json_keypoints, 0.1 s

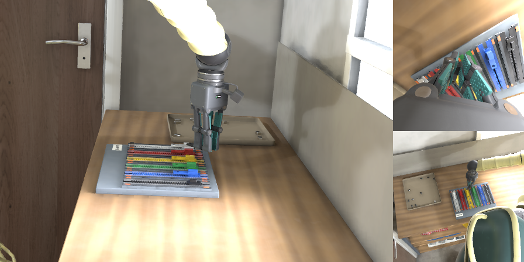R 557 -487 82, 1 0 -100, -98 -17 -1, 12. Base. Camera -390 -1676 509, 59 77 -26, 80 -59 6
{"arm": {"points": [555.7, -487.7, 202.3, 572.7, -484.5, 82.5, 540.9, -490.1, 82.2]}, "base": [0.0, 0.0, 0.000]}

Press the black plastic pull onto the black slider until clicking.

{"arm": {"points": [530.4, -516.9, 201.8, 539.2, -511.5, 81.8, 522.4, -522.3, 81.8]}, "base": [-0.1, 0.0, 0.000]}
